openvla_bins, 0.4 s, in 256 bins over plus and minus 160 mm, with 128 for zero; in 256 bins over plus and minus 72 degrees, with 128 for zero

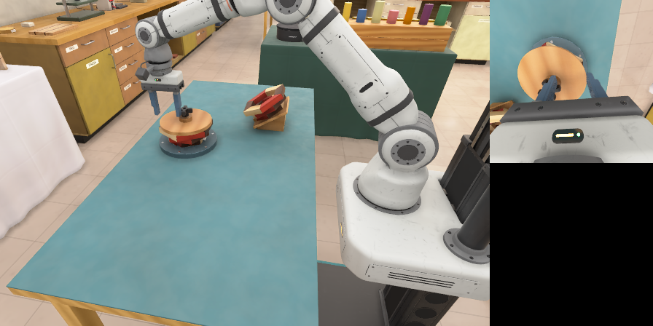R -234 -157 881, 1 81 59, -98 -10 15, 58. Base. Camera 513, 0 -81 -59

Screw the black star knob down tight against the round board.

140 121 138 128 85 96 135 128 128 128
